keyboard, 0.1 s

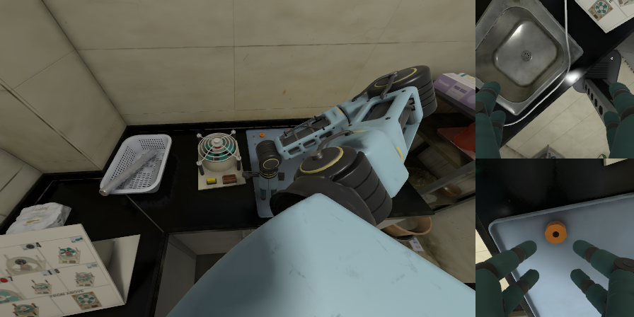R 122 579 297, 15 99 -2, 12 0 99, 38, tips 18 -27 131, 19 27 131, -19 26 131, -19 -26 131. L -396 269 -247, 0 100 0, 67 0 74, 112, tips 19 66 131, 19 -66 131, -19 -66 131, -19 66 131. Base. Head -48 51. Camera 638, 0 78 62, 100 0 0

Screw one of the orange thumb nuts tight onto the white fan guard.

R> f1 w1 q1 x1
